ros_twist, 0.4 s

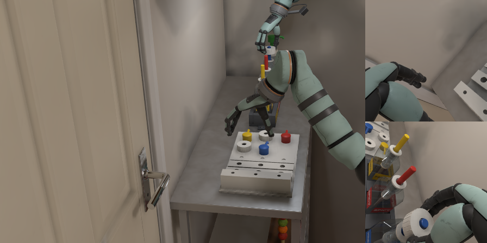R 610 -322 186, 0 0 -100, 58 81 0, 36, tips 12 16 104, 20 64 105, 6 64 105. L 490 292 190, 0 1 -100, -100 -9 0, 81, tips 13 10 103, 18 -89 104, 3 -89 105. Base. Camera 121 1466 828, 38 -81 -44, -92 -39 -7

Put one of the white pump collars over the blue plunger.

right_twist: {linear: {x: 0.001, y: -0.002, z: -0.072}, angular: {x: 0.00, y: 0.00, z: 0.00}}
right_gripper: {position: 0.021}
right_thumb: {thumb_x: 0.000, thumb_y: 0.000, thumb_z: 0.000}
right_index: {index_x: 0.000, index_y: 0.000, index_z: 0.000}
right_middle: {middle_x: 0.000, middle_y: 0.000, middle_z: 0.000}
left_twist: {linear: {x: 0.000, y: 0.000, z: 0.000}, angular: {x: 0.00, y: 0.00, z: 0.00}}
left_gripper: {position: 0.081}
left_thumb: {thumb_x: 0.000, thumb_y: 0.000, thumb_z: 0.000}
left_index: {index_x: 0.000, index_y: 0.000, index_z: 0.000}
left_middle: {middle_x: 0.000, middle_y: 0.000, middle_z: 0.000}
cmd_vel: {linear: {x: 0.000, y: 0.000}, angular: {z: 0.000}}
